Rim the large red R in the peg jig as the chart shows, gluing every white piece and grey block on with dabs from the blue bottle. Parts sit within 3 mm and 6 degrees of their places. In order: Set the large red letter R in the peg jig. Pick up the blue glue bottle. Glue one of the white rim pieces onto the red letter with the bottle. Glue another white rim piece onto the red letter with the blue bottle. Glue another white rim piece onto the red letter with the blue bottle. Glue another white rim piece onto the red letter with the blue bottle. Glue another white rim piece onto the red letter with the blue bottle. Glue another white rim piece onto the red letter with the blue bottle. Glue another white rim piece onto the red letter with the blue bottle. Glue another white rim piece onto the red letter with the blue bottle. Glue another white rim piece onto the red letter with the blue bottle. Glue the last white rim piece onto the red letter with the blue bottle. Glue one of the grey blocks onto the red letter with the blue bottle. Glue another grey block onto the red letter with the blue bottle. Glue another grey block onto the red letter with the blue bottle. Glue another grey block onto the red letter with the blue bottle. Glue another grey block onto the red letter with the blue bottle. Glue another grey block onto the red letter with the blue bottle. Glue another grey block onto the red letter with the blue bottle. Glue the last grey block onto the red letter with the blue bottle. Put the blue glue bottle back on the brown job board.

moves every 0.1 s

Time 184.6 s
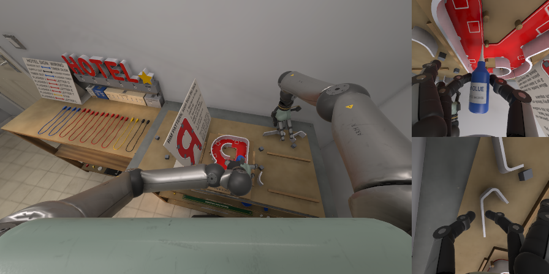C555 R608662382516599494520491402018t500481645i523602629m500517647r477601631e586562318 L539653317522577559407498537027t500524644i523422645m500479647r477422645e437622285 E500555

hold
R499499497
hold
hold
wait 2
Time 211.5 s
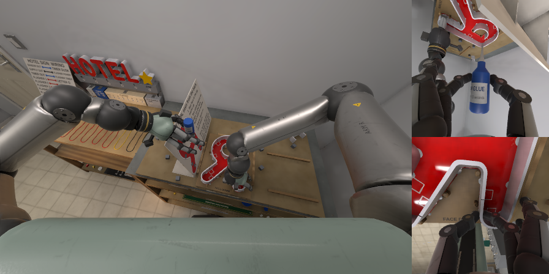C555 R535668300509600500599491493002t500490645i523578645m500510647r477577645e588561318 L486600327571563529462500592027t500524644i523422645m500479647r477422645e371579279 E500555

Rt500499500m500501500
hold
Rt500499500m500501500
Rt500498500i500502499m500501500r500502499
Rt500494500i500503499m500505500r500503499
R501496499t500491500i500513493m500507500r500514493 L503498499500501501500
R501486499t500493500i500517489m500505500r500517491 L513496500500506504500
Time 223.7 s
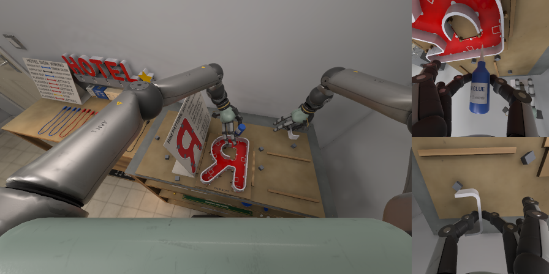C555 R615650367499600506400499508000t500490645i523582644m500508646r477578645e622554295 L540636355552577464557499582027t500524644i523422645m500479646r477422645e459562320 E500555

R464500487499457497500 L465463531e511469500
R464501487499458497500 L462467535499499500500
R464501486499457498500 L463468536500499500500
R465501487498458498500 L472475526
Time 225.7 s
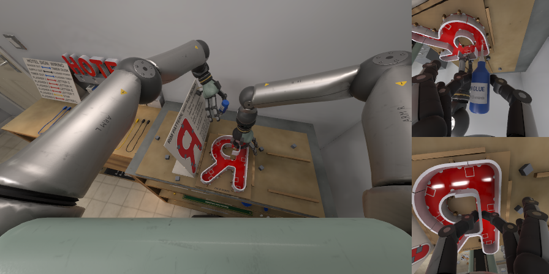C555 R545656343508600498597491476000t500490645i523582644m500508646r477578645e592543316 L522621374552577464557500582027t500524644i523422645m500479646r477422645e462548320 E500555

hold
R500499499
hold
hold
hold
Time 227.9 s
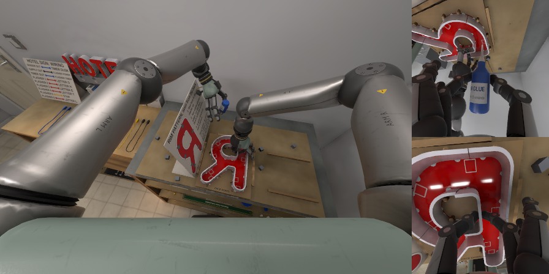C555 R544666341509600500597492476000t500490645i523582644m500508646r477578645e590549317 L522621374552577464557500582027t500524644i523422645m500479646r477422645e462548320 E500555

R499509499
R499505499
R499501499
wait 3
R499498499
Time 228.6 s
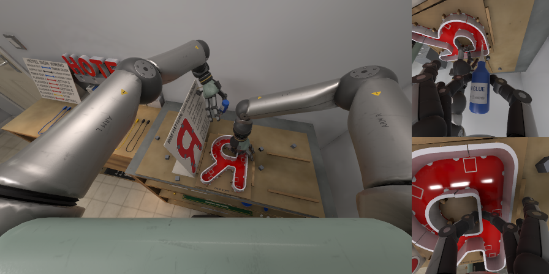C555 R544668341509600500597492476000t500490645i523582644m500508646r477578645e590551317 L522621374552577464557500582027t500524644i523422645m500479646r477422645e462548320 E500555

R500496499
hold
hold
R499501499
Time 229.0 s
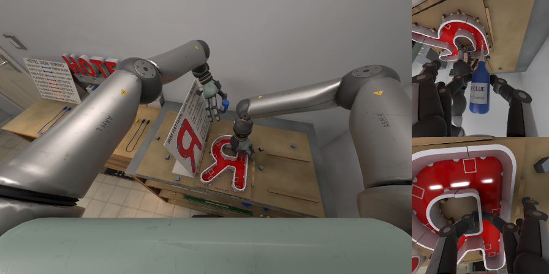C555 R544667341508600500597492476000t500490645i523582644m500508646r477578645e590551317 L522621374552577464557500582027t500524644i523422645m500479646r477422645e462548320 E500555

R499503499
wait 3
Rt500504499m500495498
R500500499t500501500m500499500
Rt500499500m500501500
hold
Rt500499500m500501500
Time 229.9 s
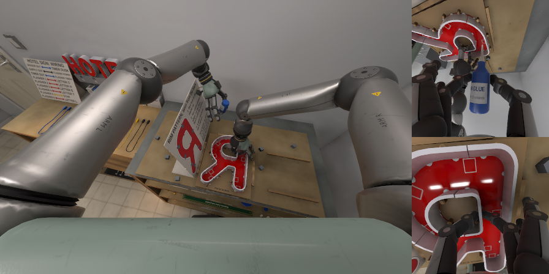C555 R544668341508600500597492476003t500488645i523582644m500509647r477578645e590551317 L522621374552577464557500582027t500524644i523422645m500479646r477422645e462548320 E500555

R499500499t500498500m500501500
R499499499t500495500i500501499m500505500r500502499
R499496499t500492500i500511493m500507500r500513493
R499489499t500494500i500516490r500518489
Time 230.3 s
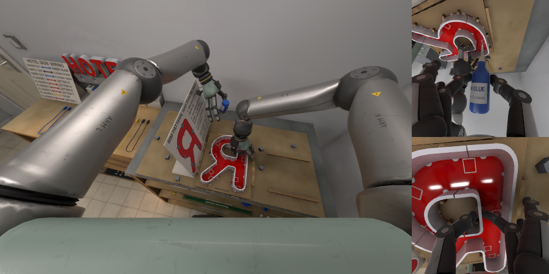C555 R544668341509600500597492476011t500485645i523584642m500513647r477581644e590551317 L522621374552577464557500582027t500524644i523422645m500479646r477422645e462548320 E500555

R499481499t500497500i500516489r500518488
R499472499i500511492r500512491
R500468499i500506495r500508494
R499471499i500504497r500505496
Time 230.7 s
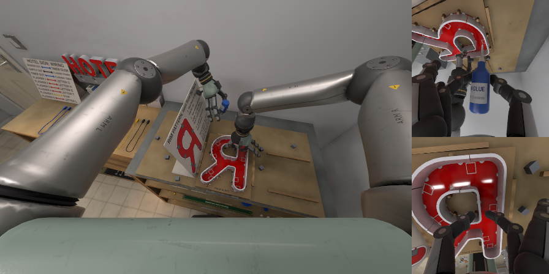C555 R544657341508600500597492476018t500481645i523601631m500517647r477600632e592545316 L522621374552577464557500582027t500524644i523422645m500479646r477422645e462548320 E500555

R499479499
R499488499500500499500
Rr500501499
Rr500502498
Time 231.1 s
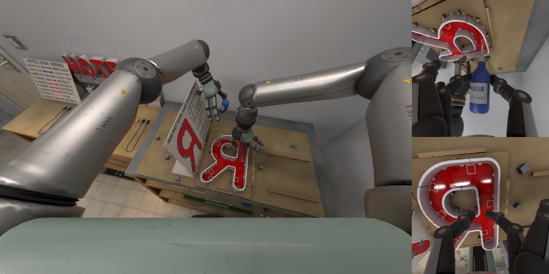C555 R544652341509600500597491476018t500481645i523602630m500517647r477601631e593541315 L522621374552577464557500582027t500524644i523422645m500479646r477422645e462548320 E500555

hold
R501500498500501500500t500499500m500501500 L499499496
R507502494501505501500t500496500m500504500 L501502488500497500500
R513504491501509501500t500494500m500506500 L502504478500494500500e467499507
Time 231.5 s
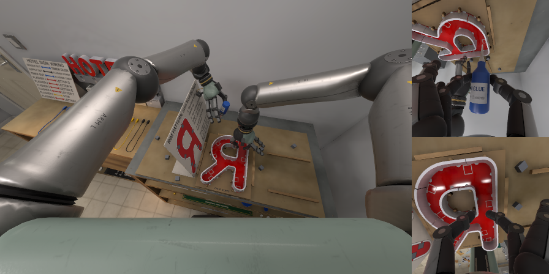C555 R547653340508600500595492471021t500480645i523602630m500519647r477601631e595542314 L523622372553577466554500584027t500524644i523422645m500479646r477422645e460548320 E500555

R518506488501512501500e518504492 L504504470501492501500e445507508
R521508486501515502500e522505489 L504502466502491501500e438518505
R524509485501517502500 L505501465502489500500e443524499
R526509484501518502500 L507502464502489500500
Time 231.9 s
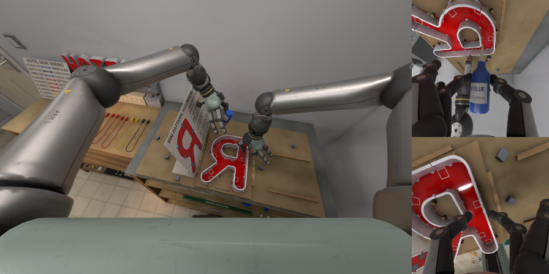C555 R557656334505600500586495450029t500476645i523602630m500523647r477601631e606544309 L526623359557579476540498591027t500524644i523422645m500479646r477422645e434554322 E500555

R531511482501521502500 L511505457501487499500e462533492
R538514479501525503500 L513507447501484498500e465550486
R539515477501526503500e539518466 L513509441502481498500e470555481
R532511480500522502500e532520468 L513511438502479496500
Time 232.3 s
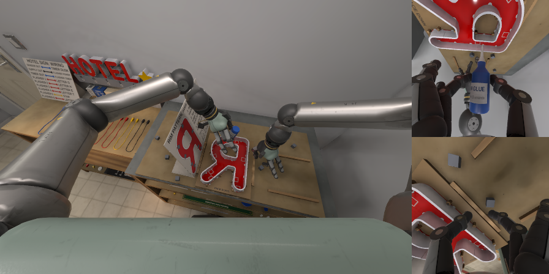C555 R571662326501600500563499422030t500476645i523602630m500523647r477601631e621549297 L530626337562578494515495599027t500524644i523422645m500479646r477422645e417573316 E500555

R522507486500515501500e520512478 L514515434501478494500
R510503494500507500500 L513521434500478492500
R501500499500502500500 L512525437500478491500
L511529439499479490500
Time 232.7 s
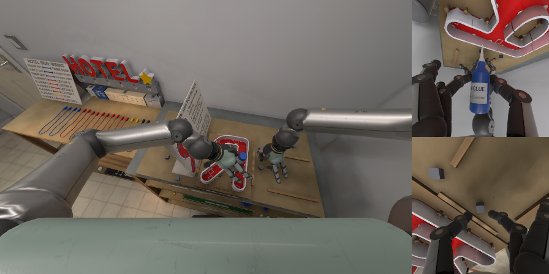C555 R576664324500600500554500416030t500476645i523602630m500523647r477601631e627553291 L537637311569570516481495598027t500524644i523422645m500479646r477422645e412593306 E500555

L511527446500481490500
L508523457500485492500
L503516472500491494500
L500508487500496497500
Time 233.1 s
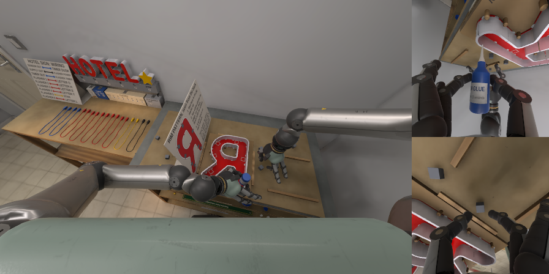C555 R576664324500600500555500416030t500476645i523602630m500523647r477601631e627553291 L540645295572563529463500593027t500524644i523422645m500479646r477422645e409613289 E500555

hold
hold
hold
hold
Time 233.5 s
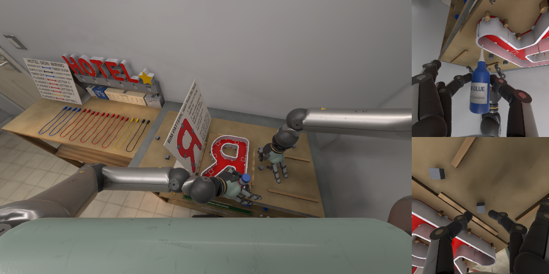C555 R576664324500600500555500416030t500476645i523602630m500523647r477601631e626553291 L540645295572563530462500593027t500524644i523422645m500479646r477422645e409614287 E500555

L499499498
hold
hold
L499500500
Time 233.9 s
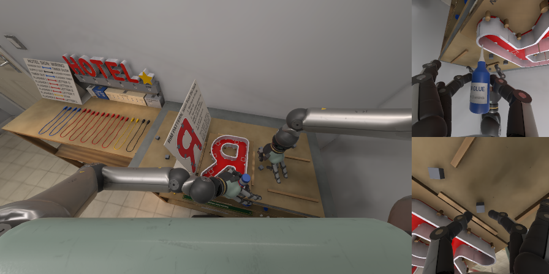C555 R576664324500600500555500416030t500476645i523602630m500523647r477601631e627553291 L540645296572563530462499593027t500524644i523422645m500479646r477422645e409614287 E500555

L500500501
hold
hold
hold
R498505499 L498510500
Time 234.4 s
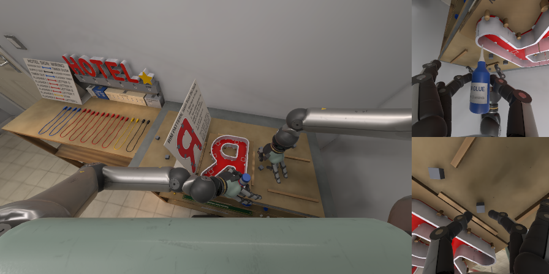C555 R576664324500600500555500416030t500476645i523602630m500523647r477601631e627553291 L540646296572563530462499593027t500524644i523422645m500479646r477422645e409614287 E500555

R498511499 L497520502e496502496
R497516498 L497524502e496503495
R496518498501500500500 L498522502e498504495
R497515498 L498516500e499503495
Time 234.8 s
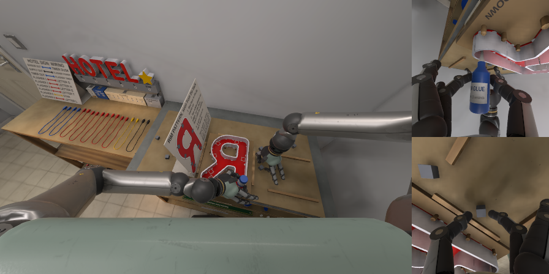C555 R575671324500600500555500416030t500476645i523602630m500523647r477601631e625556293 L540655297572563530462499593027t500524644i523422645m500479646r477422645e408615285 E500555

R499510498 L498508499e499501498
R499505498 L499493498
R499501499 L499482499
L499485499
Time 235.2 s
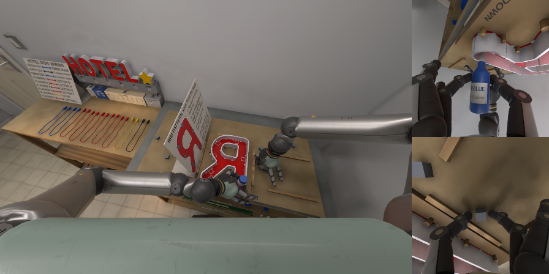C555 R575674324500600500555500416030t500476645i523602630m500523647r477601631e624558294 L540653297572563530462499593027t500524644i523422645m500479646r477422645e407614286 E500555

L499494499500499500500
L499499499
hold
Rt500503500m500497500r500502498 L499497499
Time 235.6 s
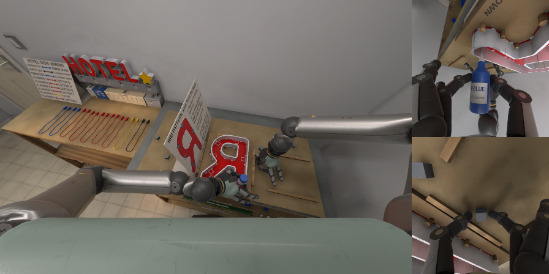C555 R575674324500600500555500416030t500476645i523602630m500523647r477601631e624558293 L540652298572563530462499592027t500524644i523422645m500479646r477422645e408614286 E500555

Rt500506500m500494500 L499486499
L496474500
Rt500506500m500494500 L482470506
Rt500506500m500494500 L464472512
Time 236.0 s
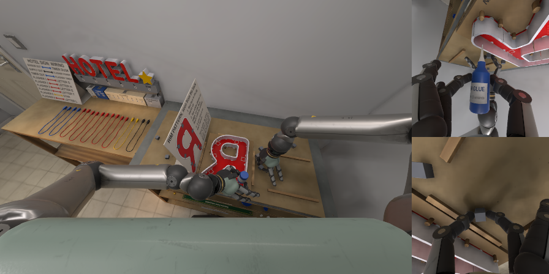C555 R574674324500600500555500416019t500481645i523602630m500517647r477600631e624558293 L536643299572563530462499592027t500524644i523422645m500479646r477422645e405611289 E500555

Rt500501499m500498499 L449483516
Rt500501499i500499501m500497499r500502498 L444495518e445466485
Ri500498502r500501499 L453501515e455471482
L469501510e470480486
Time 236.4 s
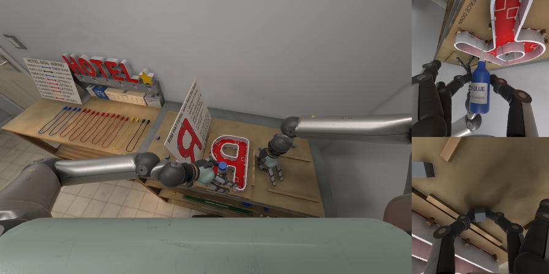C555 R575673324500600500555500416018t500481645i523602630m500517647r477600632e625558293 L516639306572563530462499592027t500524644i523422645m500479646r477422645e386598283 E500555

R501500499i500499501m500498499 L485500505
R501498499
R501486500
R500472500 L500500499
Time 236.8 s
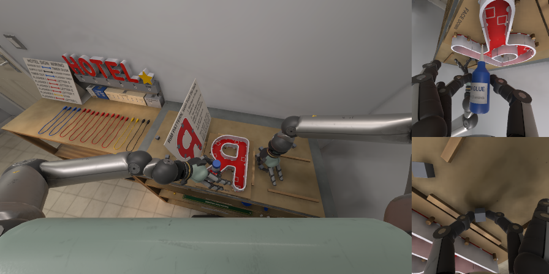C555 R575671324500600500555500416018t500481645i523601631m500517647r477599632e625557293 L511640307572563530462499592027t500524644i523422645m500479646r477422645e381595281 E500555

R496461497500502500500
R489457493500507500500
R472470484500520499500e491488511 L499499498e500499501
R454488476500533500500e478498526
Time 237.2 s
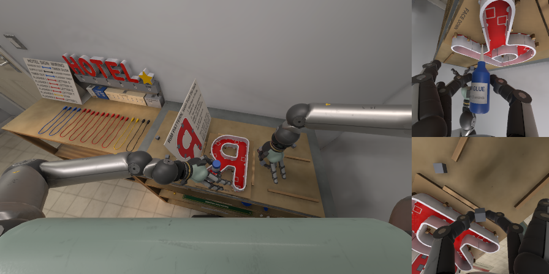C555 R569656321500600501542501409018t500481645i523601631m500517647r477599632e626550292 L511640308572563530462499592027t500524644i523422645m500479646r477422645e381595282 E500555

R446501472499539500500e469507533
R446507471499539500500
R455507475500533500500
R468505481500524500500
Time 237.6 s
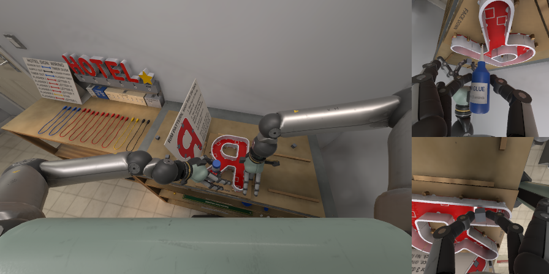C555 R548658309501600500489500401018t500481645i523601631m500517647r477599632e612555305 L512639307572563530462499592027t500524644i523422645m500479646r477422645e382595281 E500555

R484502489500513501500
R495500495500505501500
hold
hold
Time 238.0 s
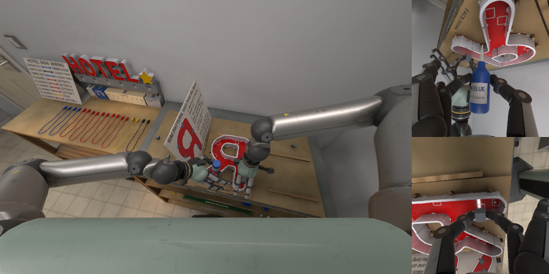C555 R543658307500600500477500403018t500481645i523601631m500517647r477599632e608556308 L512639307572563530462499592027t500524644i523422645m500479646r477422645e382595282 E500555

hold
hold
hold
hold
